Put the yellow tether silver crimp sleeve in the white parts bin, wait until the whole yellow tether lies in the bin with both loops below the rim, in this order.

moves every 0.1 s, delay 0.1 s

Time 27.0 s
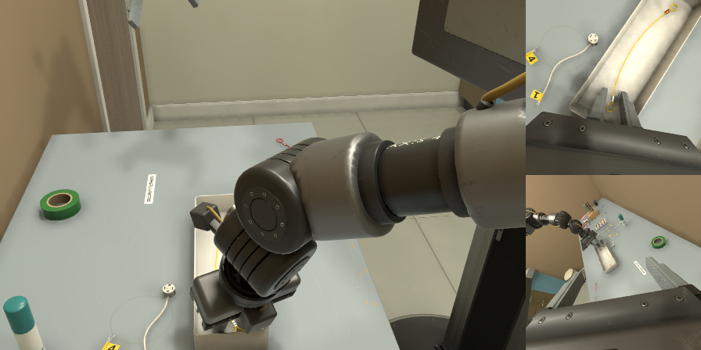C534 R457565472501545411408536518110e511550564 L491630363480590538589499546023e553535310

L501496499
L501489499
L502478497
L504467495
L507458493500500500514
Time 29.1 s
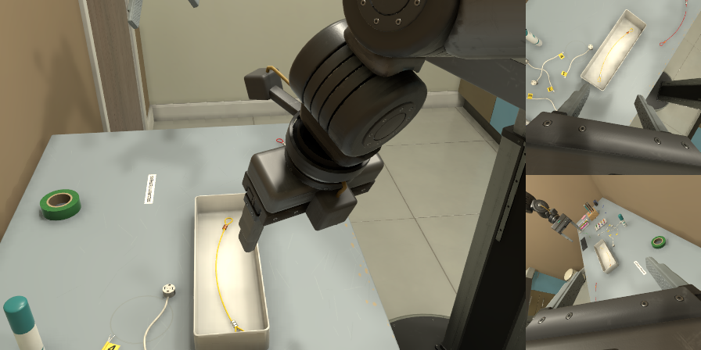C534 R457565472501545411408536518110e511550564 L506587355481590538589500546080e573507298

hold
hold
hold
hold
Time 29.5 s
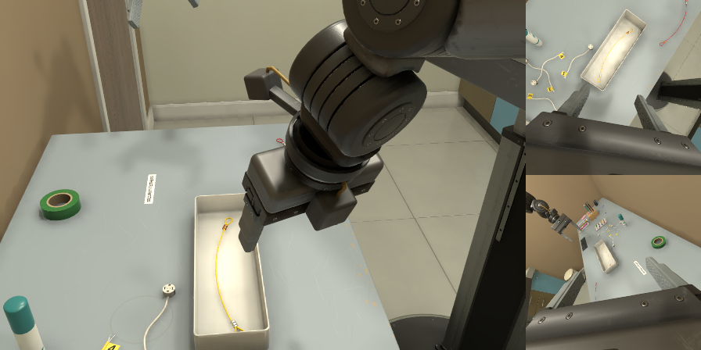C534 R457565472501545411408536518110e511550564 L506587355481590538589500546080e573507298

hold
hold
hold
hold
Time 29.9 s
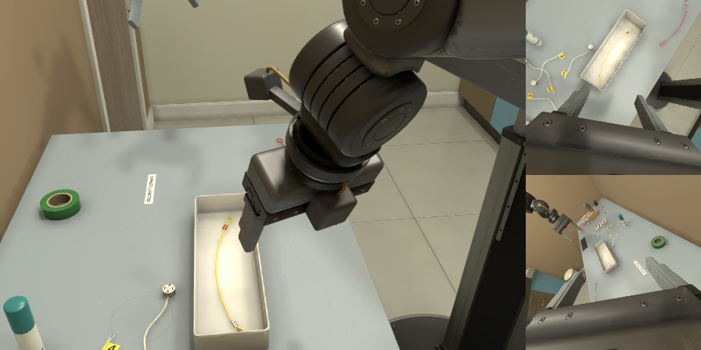C534 R457565472501545411408536518110e511550564 L506587355481590538589500546080e573507298

hold
hold
hold
hold
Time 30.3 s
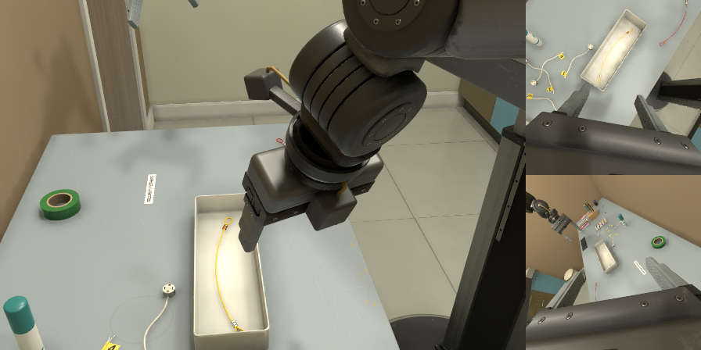C534 R457565472501545411408536518110e511550564 L506587355481590538589500546080e573507298

done
